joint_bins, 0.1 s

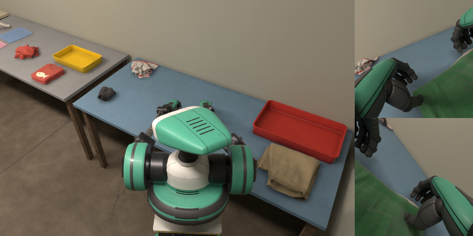R joints 64 3 -47 39 7 -33 34, 773 -79 32, 36 -4 -93, 93 14 35, 36, tips 15 21 124, 21 73 125, 4 72 125, -12 71 121, -28 73 110. L joints 63 6 -36 36 43 -26 1, 773 84 33, 31 -28 -91, -93 13 -35, 36, tips 15 -21 124, 21 -72 125, 4 -72 125, -12 -71 122, -28 -73 109. Torso joints 236. Base. Camera -639 -22 1296, 73 6 -68, 6 -100 -3

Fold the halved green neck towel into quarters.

130 127 129 123 131 132 125 92 128 129 129 128 128 128 128 128 128 128 128 128 128 128 128 131 126 128 123 127 130 128 92 128 128 128 128 128 128 128 128 128 128 128 128 128 128 128 128 128 128 128
